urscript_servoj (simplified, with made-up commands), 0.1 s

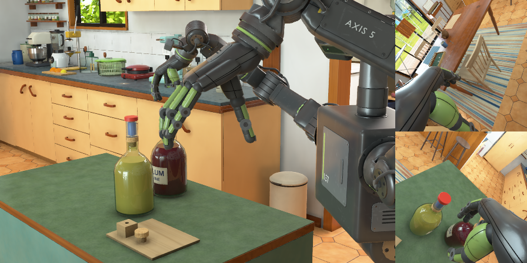R joints 128 74 -91 87 -112 102 -133, 448 -530 376, 2 1 -100, 72 -69 1, 60, tips 15 9 124, 24 84 125, 6 84 125, -10 40 66, -21 39 59. L joints -6 123 41 90 114 -83 22, 420 371 463, 0 0 -100, -100 0 0, 96, tips 15 12 123, 21 -106 124, 4 -106 125, -13 -107 122, -28 -104 102. Torso joints 395. Base. Camera 506 1123 643, -9 -97 -22, -100 9 -2
right: servoj([2.2255, 1.2881, -1.5871, 1.5227, -1.9591, 1.7764, -2.3182])
right: rq_move(95)
right: set_thumb([0.015, 0.009, 0.124])
right: set_index([0.024, 0.084, 0.125])
right: set_middle([0.006, 0.084, 0.125])
right: set_ring([-0.010, 0.040, 0.066])
right: set_little([-0.021, 0.039, 0.059])
left: servoj([-0.1087, 2.1528, 0.7071, 1.5792, 1.9857, -1.4419, 0.3783])
left: rq_move(0)
left: set_thumb([0.015, 0.012, 0.123])
left: set_index([0.021, -0.106, 0.124])
left: set_middle([0.004, -0.106, 0.125])
left: set_ring([-0.013, -0.107, 0.122])
left: set_little([-0.028, -0.104, 0.102])
set_torso([0.395])
set_base([0.000, 0.000, 0.0000])

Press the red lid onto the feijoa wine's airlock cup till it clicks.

halt
